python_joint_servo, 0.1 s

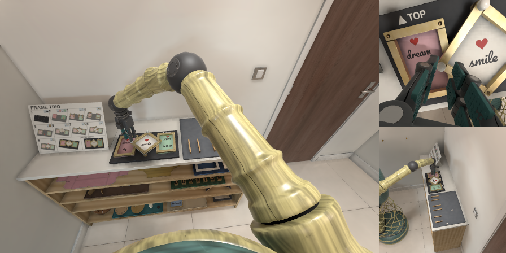R joints 112 -15 40 64 -39 -58 84, 817 254 103, 0 -1 -100, -52 -85 0, 25. Torso joints 713. Base. Head -9 40. Camera 134 -13 721, 75 -11 -65, -15 -99 0
arm.servo_j([1.946, -0.259, 0.699, 1.109, -0.676, -1.012, 1.469])
arm.gripper.move(0.025)
torso.move(0.713)
base.move(0.000, 0.000, 0.000)
head.move(-0.149, 0.705)

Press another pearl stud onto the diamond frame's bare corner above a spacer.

arm.servo_j([1.974, -0.219, 0.693, 1.150, -0.670, -1.007, 1.449])
head.move(-0.147, 0.704)
